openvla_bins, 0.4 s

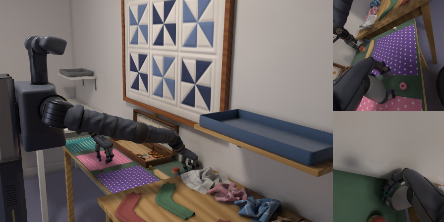R 122 314 1691, 0 97 23, 99 -3 13, 13, tips 15 33 124, 23 61 125, 6 61 125, -10 43 56, -22 42 51. L -335 263 1696, -1 97 22, -89 -11 44, 34, tips 15 -22 124, 23 -71 126, 6 -72 125, -10 -41 66, -22 -39 60. Base. Camera 705, 1 -97 -23

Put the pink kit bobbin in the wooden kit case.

128 128 128 128 128 128 1 128 128 128 128 128 128 128 128 128 128 128 128 128 128 128 117 141 125 129 129 128 92 128 128 128 128 128 128 128 128 128 128 128 128 128 128 128 128 128 128
